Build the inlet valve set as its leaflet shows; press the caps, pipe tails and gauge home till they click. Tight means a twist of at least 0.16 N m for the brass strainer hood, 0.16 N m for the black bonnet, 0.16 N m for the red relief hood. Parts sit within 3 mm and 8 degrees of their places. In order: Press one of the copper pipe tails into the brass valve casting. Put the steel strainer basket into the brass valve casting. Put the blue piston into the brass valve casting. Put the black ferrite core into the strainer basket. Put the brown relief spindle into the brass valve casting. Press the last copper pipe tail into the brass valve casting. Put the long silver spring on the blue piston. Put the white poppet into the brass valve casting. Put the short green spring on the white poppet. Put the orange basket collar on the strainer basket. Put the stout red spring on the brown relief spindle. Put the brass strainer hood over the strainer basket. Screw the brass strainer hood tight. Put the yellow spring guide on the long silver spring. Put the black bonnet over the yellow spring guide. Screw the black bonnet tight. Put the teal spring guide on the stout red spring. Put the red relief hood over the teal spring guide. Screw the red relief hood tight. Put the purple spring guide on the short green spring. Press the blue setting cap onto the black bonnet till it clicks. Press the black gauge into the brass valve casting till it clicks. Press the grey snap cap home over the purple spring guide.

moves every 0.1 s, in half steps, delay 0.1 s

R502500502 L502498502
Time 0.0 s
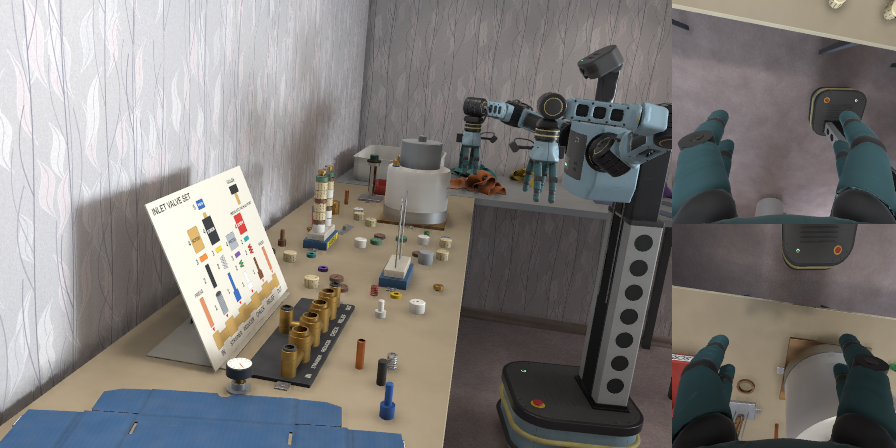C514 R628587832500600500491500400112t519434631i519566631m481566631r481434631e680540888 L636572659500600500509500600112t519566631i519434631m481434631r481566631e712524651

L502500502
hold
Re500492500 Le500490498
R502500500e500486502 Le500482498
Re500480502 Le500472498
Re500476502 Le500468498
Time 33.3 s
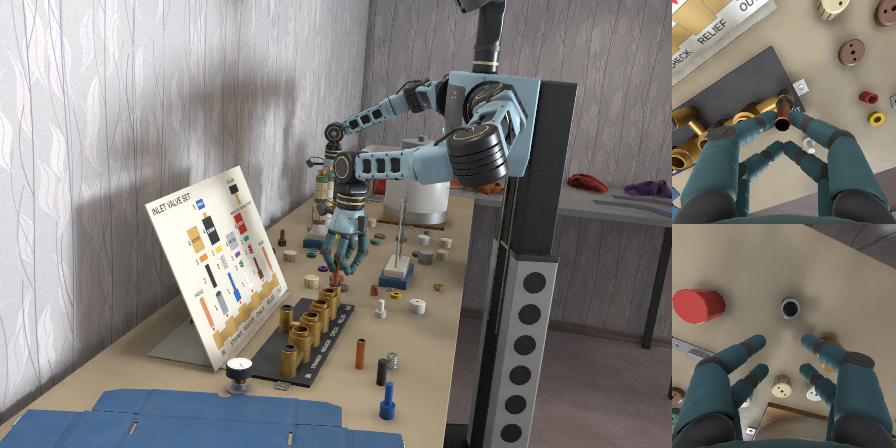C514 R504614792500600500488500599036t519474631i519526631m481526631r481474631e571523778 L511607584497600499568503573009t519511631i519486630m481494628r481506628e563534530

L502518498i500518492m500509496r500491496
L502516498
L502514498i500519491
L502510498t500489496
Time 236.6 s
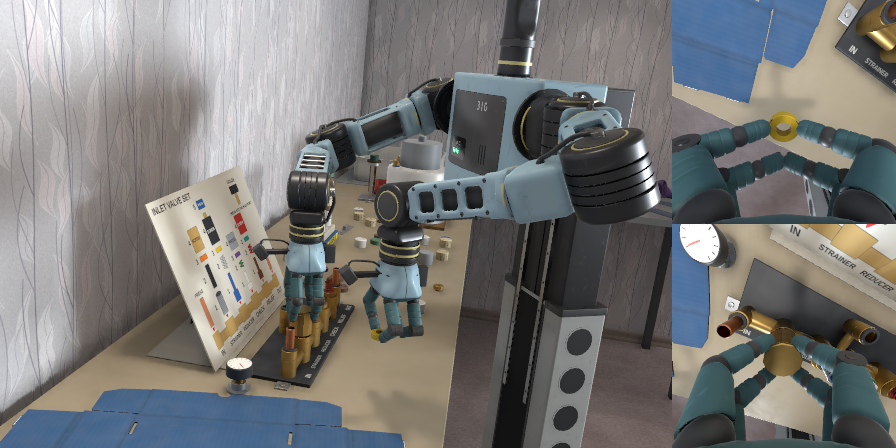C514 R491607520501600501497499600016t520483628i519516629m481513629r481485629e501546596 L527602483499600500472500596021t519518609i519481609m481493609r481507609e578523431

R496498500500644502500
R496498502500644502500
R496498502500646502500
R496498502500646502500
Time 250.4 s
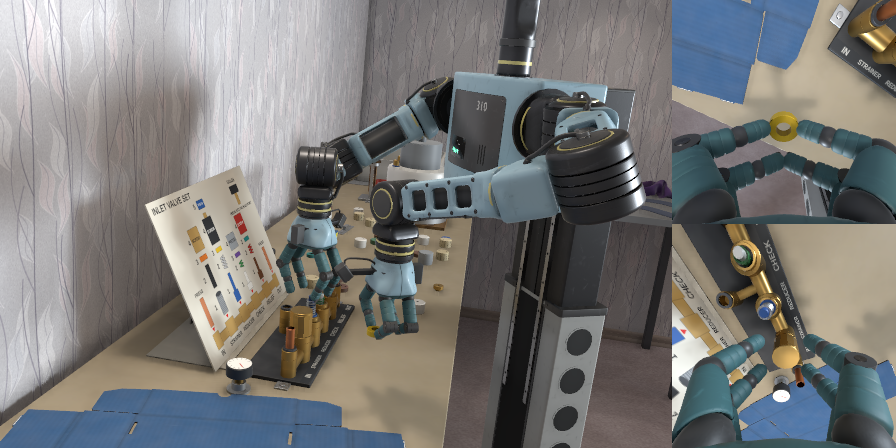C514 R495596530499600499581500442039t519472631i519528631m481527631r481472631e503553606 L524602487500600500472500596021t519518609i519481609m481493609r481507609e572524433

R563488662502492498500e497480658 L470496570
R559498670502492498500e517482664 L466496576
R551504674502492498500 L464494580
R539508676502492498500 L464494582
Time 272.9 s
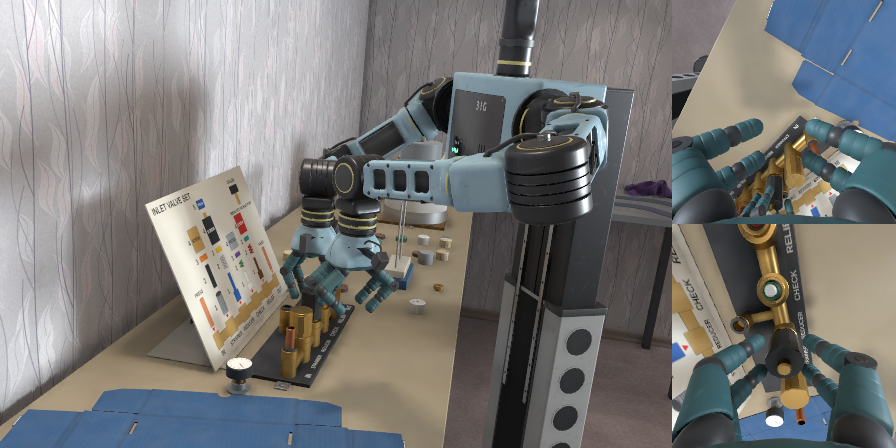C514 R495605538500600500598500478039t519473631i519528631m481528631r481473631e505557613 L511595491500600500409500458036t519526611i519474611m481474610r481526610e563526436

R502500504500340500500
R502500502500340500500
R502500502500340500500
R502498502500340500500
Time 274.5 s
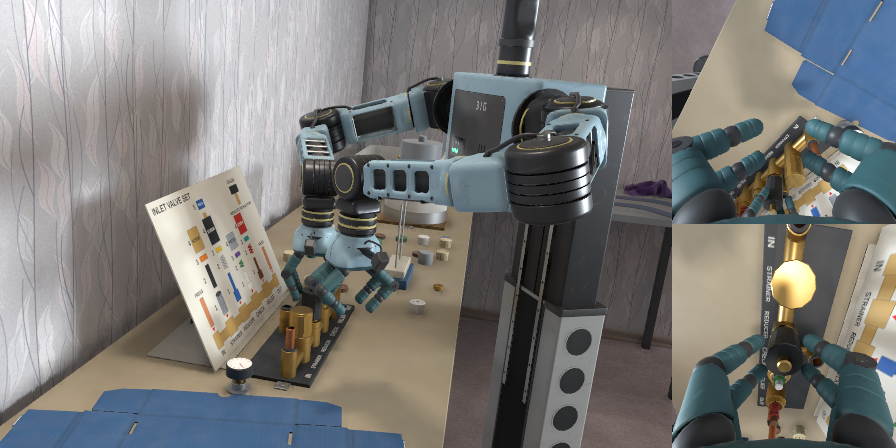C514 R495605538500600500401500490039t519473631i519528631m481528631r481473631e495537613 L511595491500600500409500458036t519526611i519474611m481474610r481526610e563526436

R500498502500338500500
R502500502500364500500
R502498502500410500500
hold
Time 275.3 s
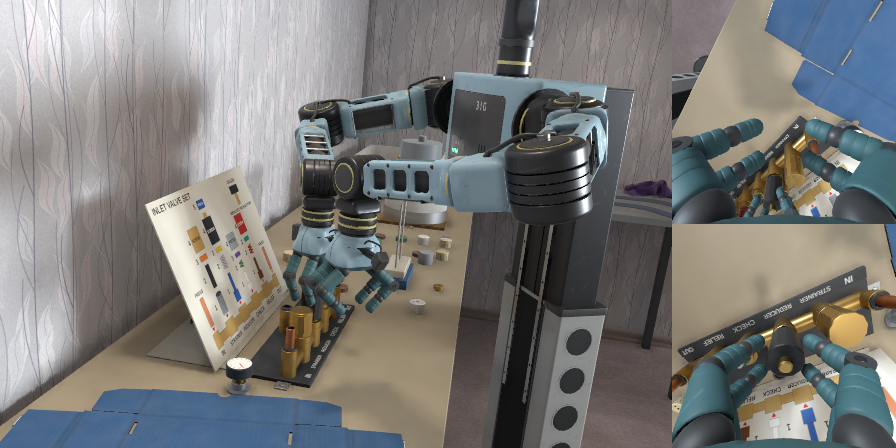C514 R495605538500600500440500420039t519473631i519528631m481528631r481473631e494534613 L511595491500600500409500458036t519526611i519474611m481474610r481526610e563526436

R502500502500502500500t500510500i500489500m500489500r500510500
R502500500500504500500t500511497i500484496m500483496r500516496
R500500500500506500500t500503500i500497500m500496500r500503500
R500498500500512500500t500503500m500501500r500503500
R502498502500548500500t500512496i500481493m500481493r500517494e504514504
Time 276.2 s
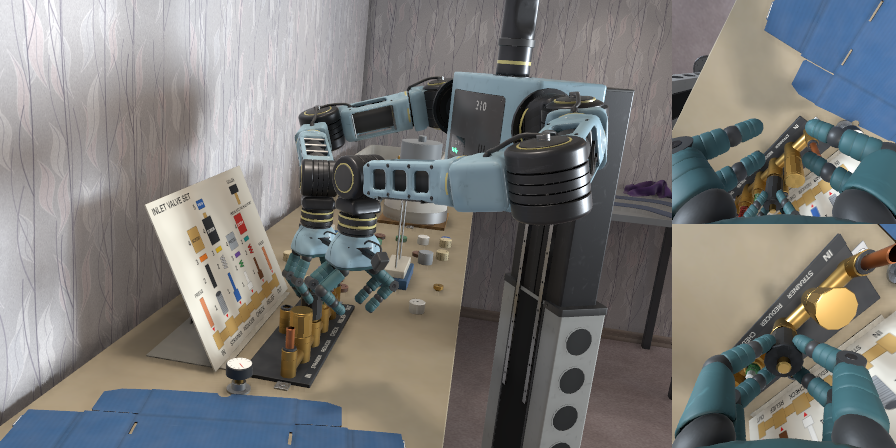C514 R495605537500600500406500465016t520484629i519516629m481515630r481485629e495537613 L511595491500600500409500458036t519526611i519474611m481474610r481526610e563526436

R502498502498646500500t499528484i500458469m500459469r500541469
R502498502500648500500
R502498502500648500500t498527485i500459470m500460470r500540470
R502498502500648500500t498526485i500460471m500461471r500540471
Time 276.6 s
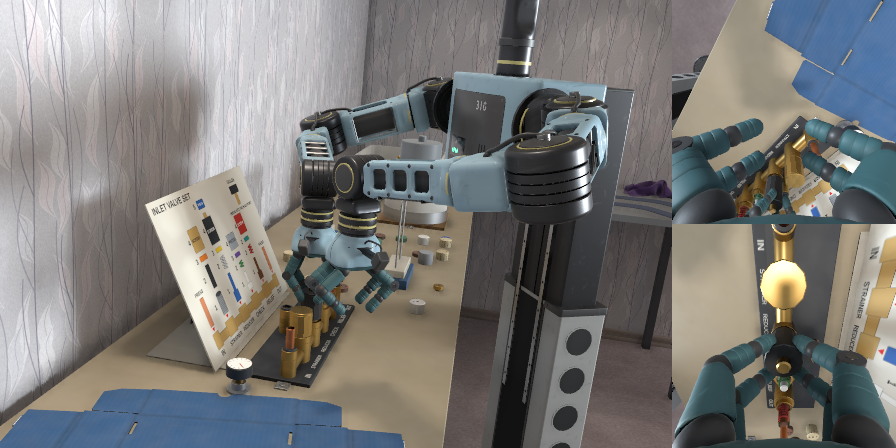C514 R495605537500600500409500542016t520484629i519516629m481515630r481485629e496540613 L511595491500600500409500458036t519526611i519474611m481474610r481526610e563526436

R502498502500648500500t498526486i500460473m500462472r500539472
R502498502500646500500
R502498502500646500500
R500498502500646500500t499525487i500461474m500462473r500539473
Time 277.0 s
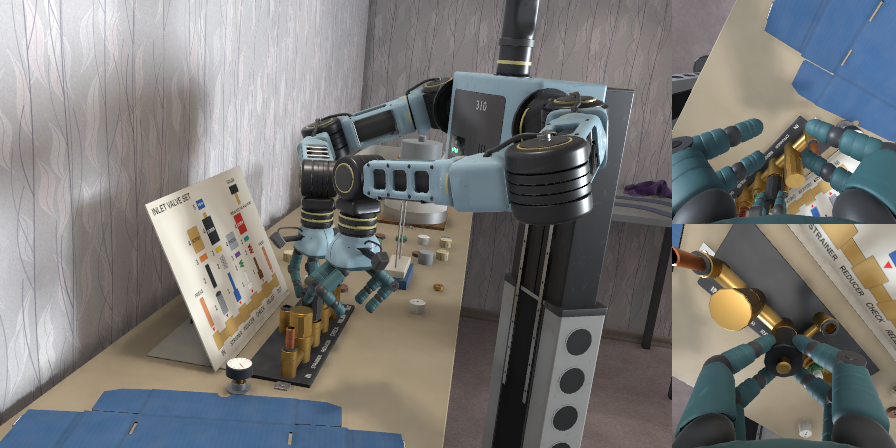C514 R495605537501600500466500594016t519484629i519516629m481515630r481485629e498544614 L511595491500600500409500458036t519526611i519474611m481474610r481526610e563526436

R500498502500648500500
R500498502500648500500
R500498504500648502500
R500498504502648502500r500538473
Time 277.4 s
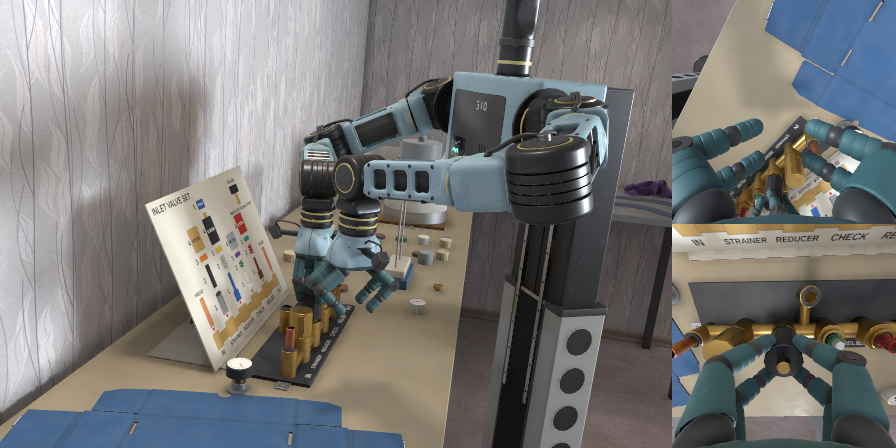C514 R495605537501600500543500590016t520484629i519516629m481515630r481485629e500548614 L511595491500600500409500458036t519526611i519474611m481474610r481526610e563526436

R500498504502648500500e518534498
R500498504500648500500
R500498504500648500500i501462474
R500498504500648500500
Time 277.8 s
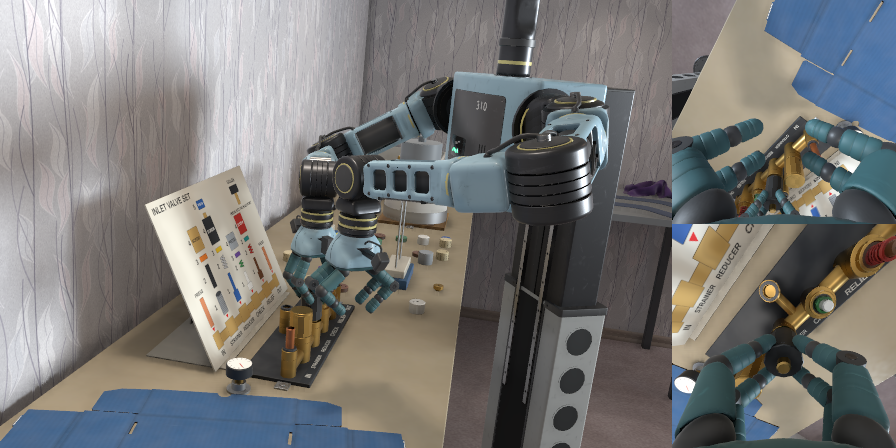C514 R495605537501600500595500533016t520484629i519516629m481515630r481485629e502553614 L511595491500600500409500458036t519526611i519474611m481474610r481526610e563526436

R502498504502646500500
R502498504502646500500
R502498504502646500500
R502498504500648500500
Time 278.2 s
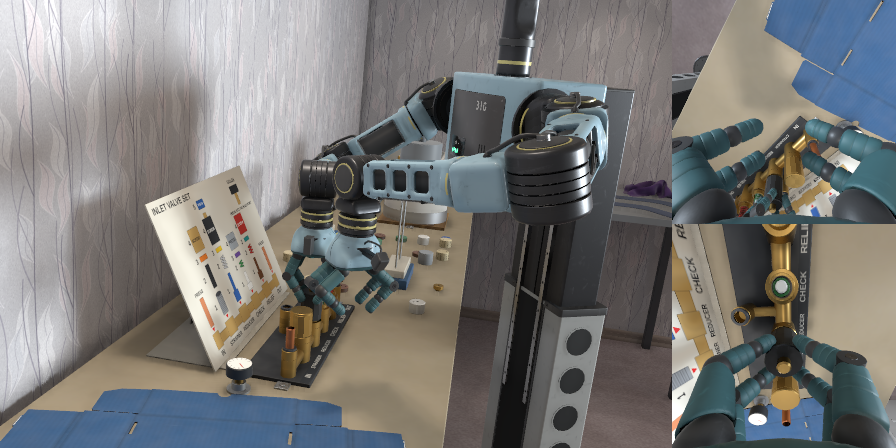C514 R495605537500600500590499456016t520484629i519516629m481515630r481485629e506558613 L511595491500600500409500458036t519526611i519474611m481474610r481526610e563526436

R502498504500640500500
R502498504500604500500
hold
hold
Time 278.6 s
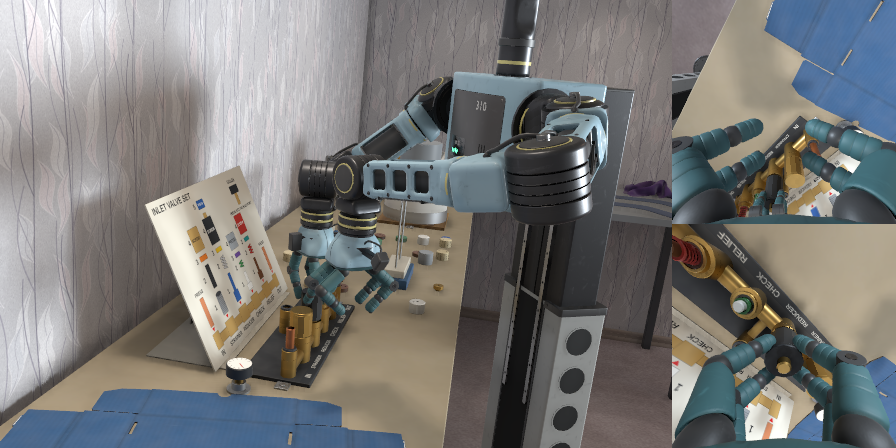C514 R495605537500600499548499412016t520484629i519516629m481515630r481485629e509562612 L511595491500600500409500458036t519526611i519474611m481474610r481526610e563526436

Rt498524488i501462474m501462473r501538473
hold
hold
R504498506t499519492i501469483m501470482r501531482
R504498506500496500500t500507498i500489496m500489496r500511496
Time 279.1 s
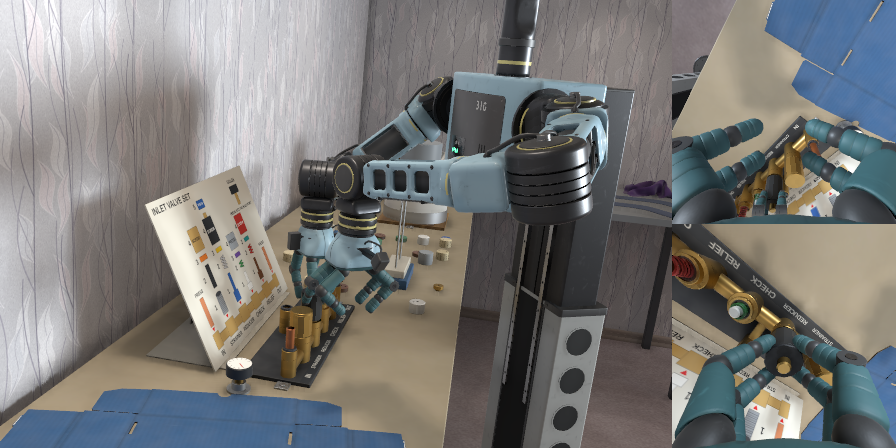C514 R495605537500600499544499410017t519484629i519517630m481515630r481485629e509563612 L511595491500600500409500458036t519526611i519474611m481474610r481526610e563526436

Rt500499500i500501500m500501500r500499500
R504498506500494500500t500497500i500503500m500503500r500497500
R504498504500492498500t500495500i500504500m500504500r500495500
R504500504502484498500t499491501i500507500m500509500r500491501
R504500504502446500500t499492501i500508500m500510500r500489501
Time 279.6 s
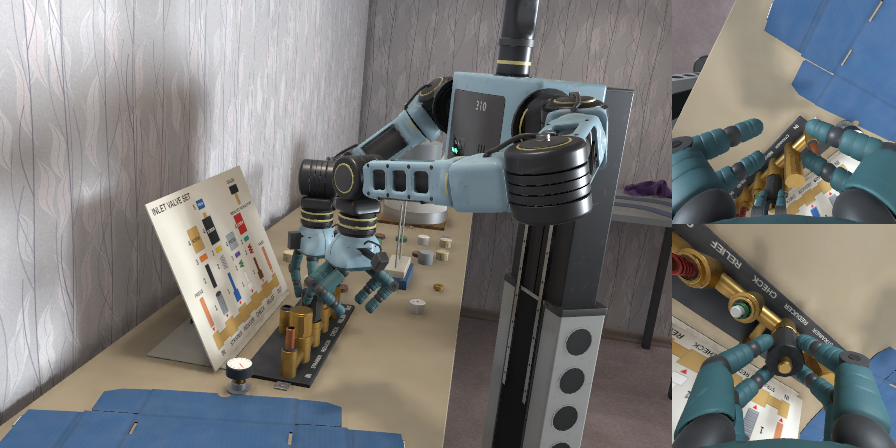C514 R495605537500600499546499411025t520480629i519521630m481520630r481481630e509562612 L511595491500600500409500458036t519526611i519474611m481474610r481526610e563526436

R504500502500400500500i500505500m500510500r500493501
R502498502500364500500t500498501i500502501m500504501
R500498502500346500500t500499501m500500501
R502498502500340500500
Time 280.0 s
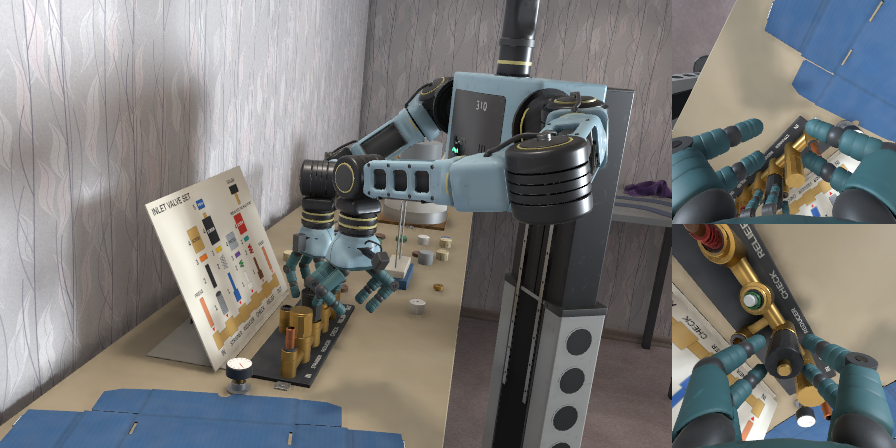C514 R495605538500600500584500445038t519473631i519527631m481529631r481473631e505558613 L511595491500600500409500458036t519526611i519474611m481474610r481526610e563526436

R502498502500338500500
R502500502500338498500m500499500
R502500502500338498500
R502500502500338498500e484472502
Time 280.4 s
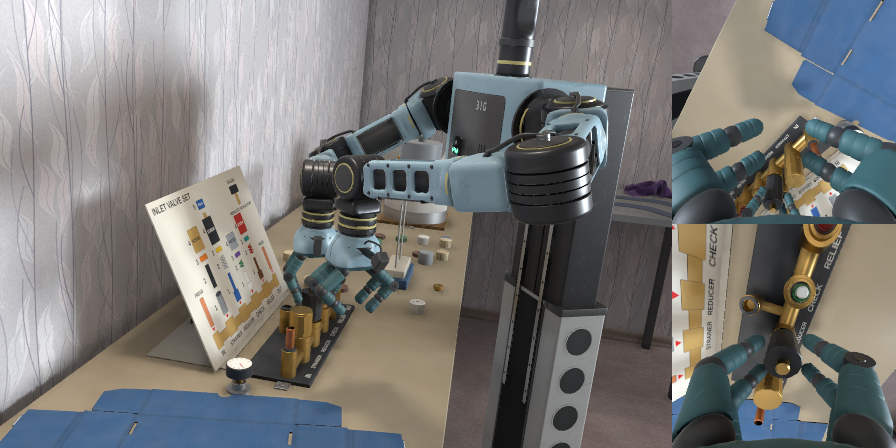C514 R495605538500600501596500529038t519473631i519527631m481528631r481473631e502552614 L511595491500600500409500458036t519526611i519474611m481474610r481526610e563526436

R502498502498336500500
R502498502498336500500
R500498502498336500500
R500498502500338498500
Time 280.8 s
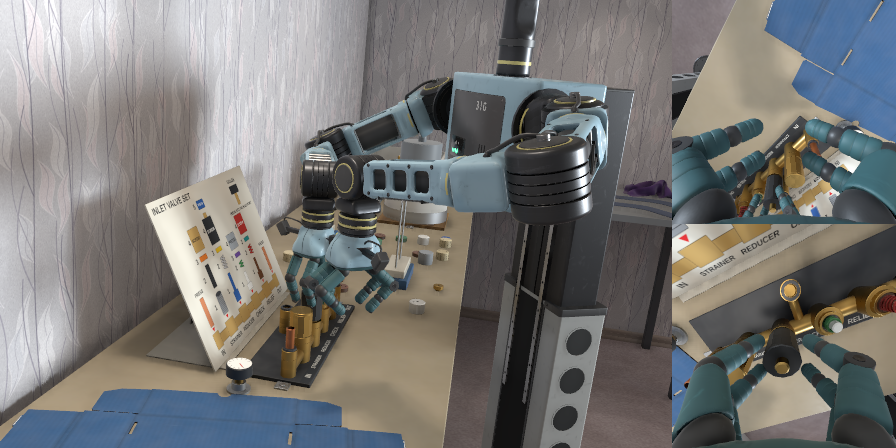C514 R495605537500600500539500592038t519473631i519527631m481528631r481473631e499547614 L511595491500600500409500458036t519526611i519474611m481474610r481526610e563526436

R500498502500338498500
R502498502500336500500
R502498502498336500500
R502498504498336500500
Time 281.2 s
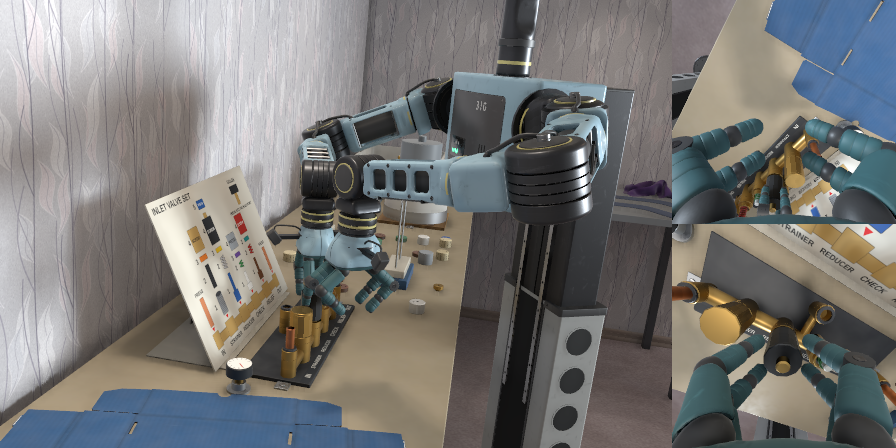C514 R495605537500600501454500589038t519473631i519527631m481528631r481473631e497542613 L511595491500600500409500458036t519526611i519474611m481474610r481526610e563526436

R502500502500338498500
R502500502500338498500
R502500502500338498500
R500498502500336500500
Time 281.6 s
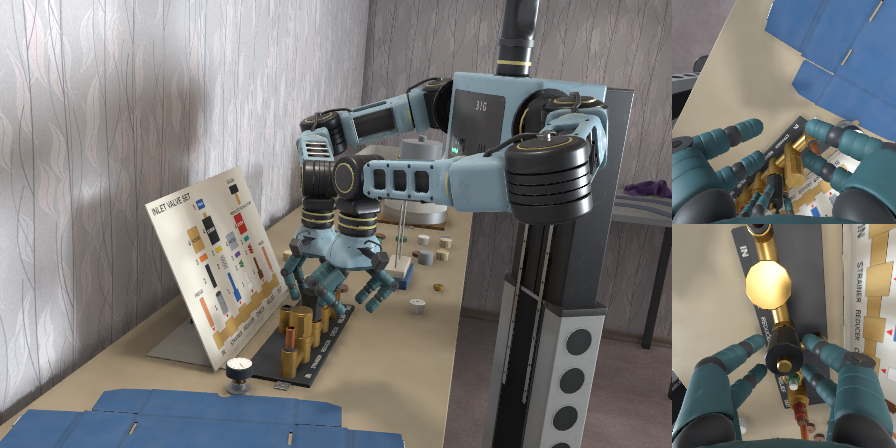C514 R495605538500600501402500521038t519473631i519527631m481528631r481473631e496538613 L511595491500600500409500458036t519526611i519474611m481474610r481526610e563526436

R502498502498336500500
R500498502498336500500
R502500502500344498500
R500498502500386498500
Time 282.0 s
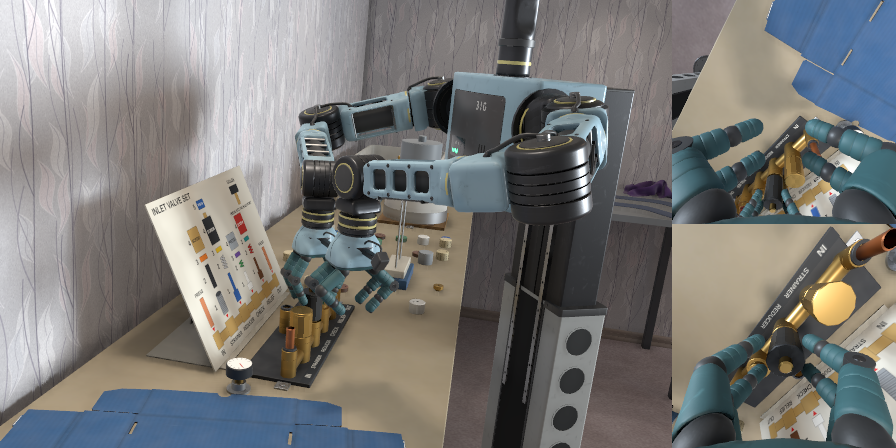C514 R495605538500600500422500438038t519473631i519527631m481528631r481473631e495535613 L511595491500600500409500458036t519526611i519474611m481474610r481526610e563526436

R502500502500434500500
hold
R502498502500490500500
hold
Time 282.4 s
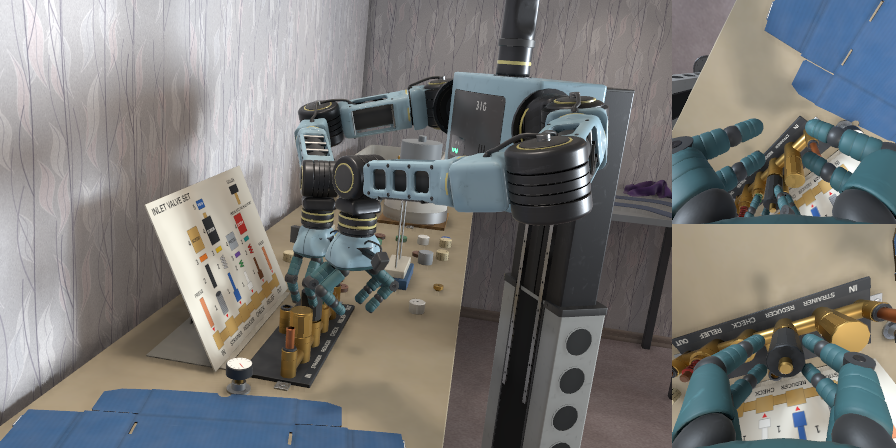C514 R495605538500600500451500413038t519473631i519527631m481528631r481473631e494534612 L511595491500600500409500458036t519526611i519474611m481474610r481526610e563526436

hold
hold
R500500500500502500500t500506500i500495500m500494500r500505500
R500500500500504500500t500510500m500489500r500510500
Rt500505500i500495500m500495500r500510500
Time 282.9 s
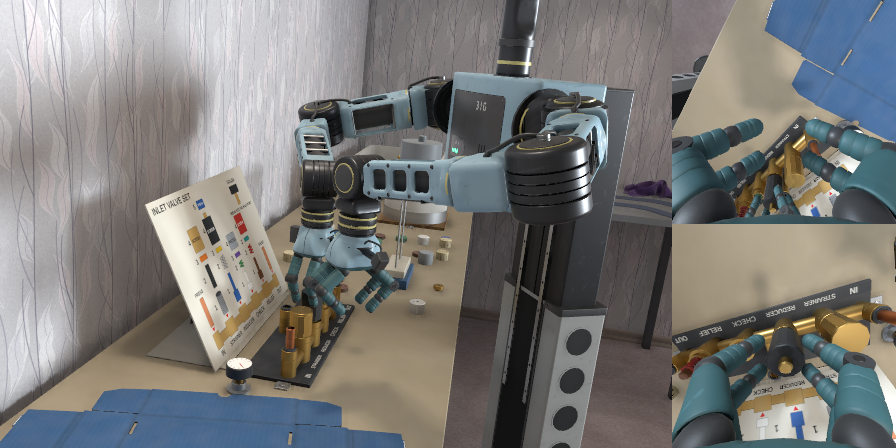C514 R495605537500600501451501413033t519475631i519525631m481525631r481474631e494534612 L511595491500600500409500458036t519526611i519474611m481474610r481526610e563526436

R502498500500512500500t500505500i500495500m500494500r500504500
R502498502500548500500t500503500i500495500m500496500r500503500
R502500502500592502500t500506498i500492498m500491497r500507498
R502500502500626502500t500514494i500479491m500477490r500522491
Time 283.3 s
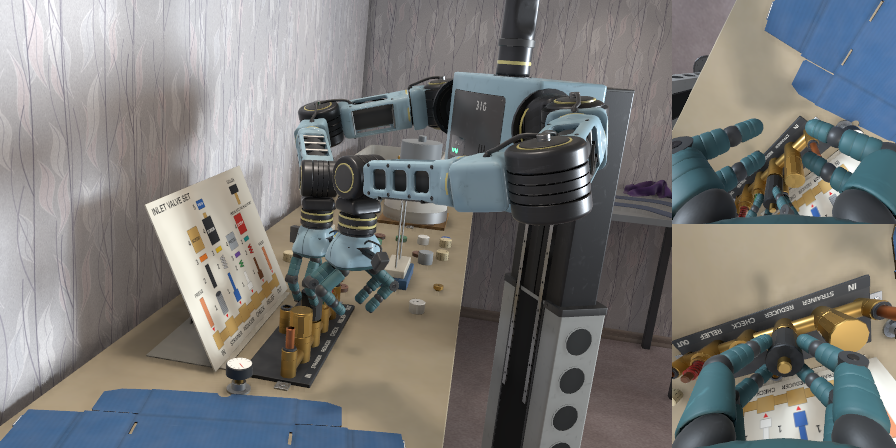C514 R495605537501600501440501420022t519481631i519520631m481520632r481481631e495534612 L511595491500600500409500458036t519526611i519474611m481474610r481526610e563526436

R502500502500642502500t500522489i500468483m500467481r500532482
R502498502498648502500r500531483
R502498502498650502500m500468483r500531483e508528506
R502498502498650502500i500470483m500469482
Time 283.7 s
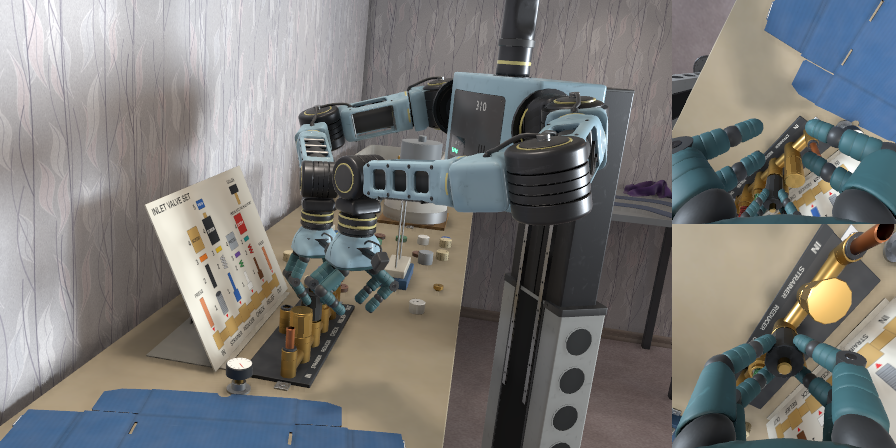C514 R495605537500600500402500482016t520485629i519517630m481516630r481485630e495537613 L511595491500600500409500458036t519526611i519474611m481474610r481526610e563526436

R500496502500652500500m500469483
R500498502500652500500i500470484r500530483
R500498502500652500500
R502498502500652502500
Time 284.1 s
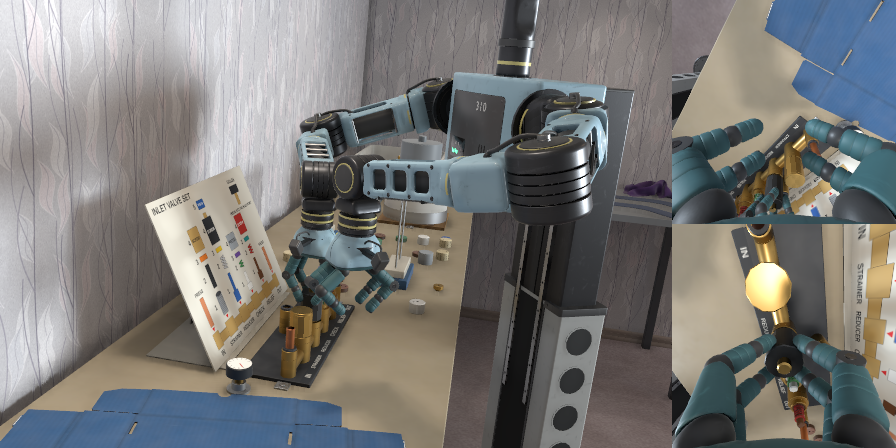C514 R495606537500600500419500559016t520485629i519517630m481516630r481485630e497542613 L511595491500600500409500458036t519526611i519474611m481474610r481526610e563526436

R500498502500650502500t499518492i500471484m500470483
R502496502500650502500
R500496504500652500500
R502496504500652500500
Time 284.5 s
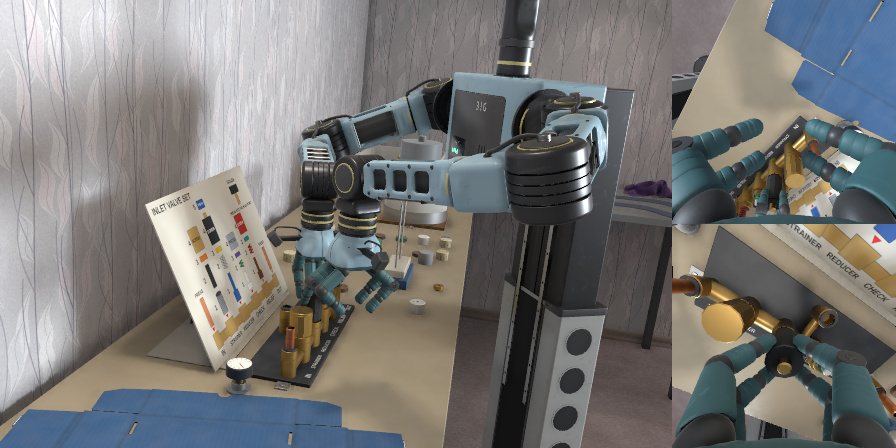C514 R495606537500600500487500599016t520485629i519517630m481516630r481485630e498546614 L511595491500600500409500458036t519526611i519474611m481474610r481526610e563526436

R502498504500652500500
R502498504500652502500
R502498504500652502500
R502496504500650500500e520534496
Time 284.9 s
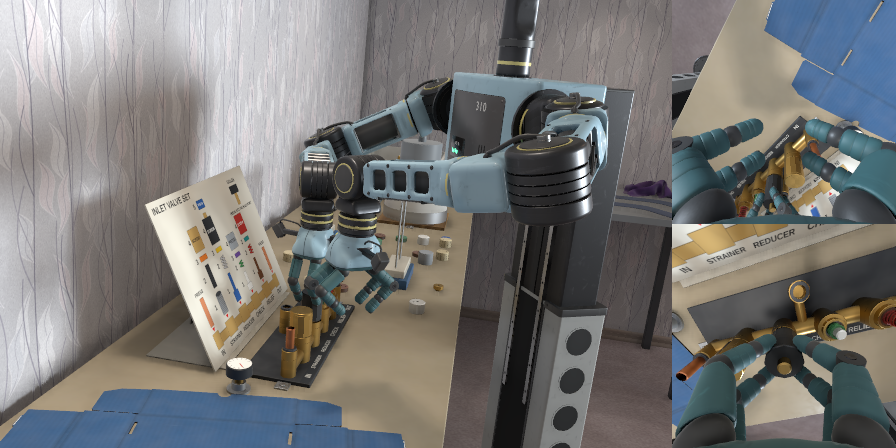C514 R495606537500600500564500577016t520485629i519517630m481516630r481485630e500550614 L511595491500600500409500458036t519526611i519474611m481474610r481526610e563526436

R502496504500650500500
R502498504500650500500
R502498504500652500500
R502498504500652500500
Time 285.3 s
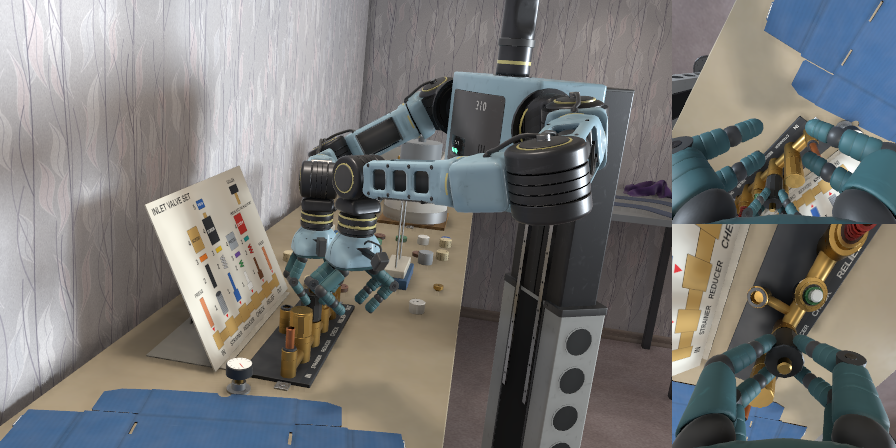C514 R495606537500600500600500507016t520485629i519517630m481516630r481485630e504555613 L511595491500600500409500458036t519526611i519474611m481474610r481526610e563526436

R502498504500652500500
R502498502500652500500
R502496502500644500500
R502496502500606500500
